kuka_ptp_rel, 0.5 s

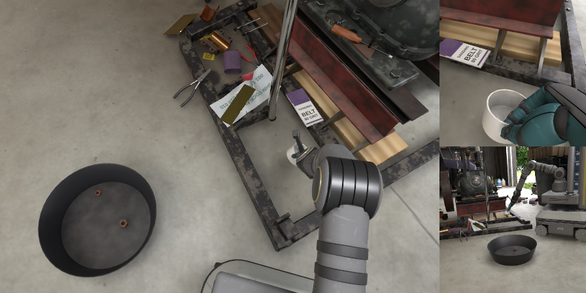R joints -7 64 -4 90 -141 3 -140, 587 47 181, 25 54 -80, 48 -79 -38, 0, tips 12 41 103, 16 48 105, 4 57 104. Torso joints 23. Camera 90 177 1084, 46 10 -88, 26 -97 2

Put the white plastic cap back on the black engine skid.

PTP_REL {A1 1.34, A2 25.06, A3 -4.33, A4 -24.38, A5 -5.72, A6 12.98, A7 -0.16}
